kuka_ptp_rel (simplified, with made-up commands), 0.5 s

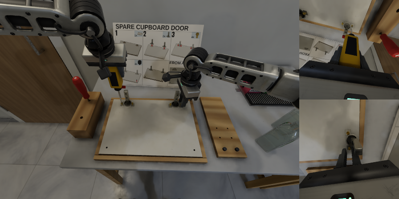R joints 70 35 -83 93 -106 87 -40, 462 -143 894, 0 0 -100, 99 12 0, 16. L joints 109 37 -107 109 -97 74 -107, 477 125 1039, 34 0 -94, 2 100 1, 42. Torso joints 453. Base. Head 0 50. Camera 116 0 1322, 64 0 -76, 0 -100 0

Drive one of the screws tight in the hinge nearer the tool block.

R: PTP_REL {A1 -1.34, A2 13.14, A3 0.99, A4 17.53, A5 0.49, A6 1.05, A7 5.25}
R: GRIP(18.8)
L: PTP_REL {A1 -0.11, A2 0.14, A3 -0.09, A4 0.12, A5 -0.17, A6 -0.11, A7 0.04}
L: GRIP(31.9)
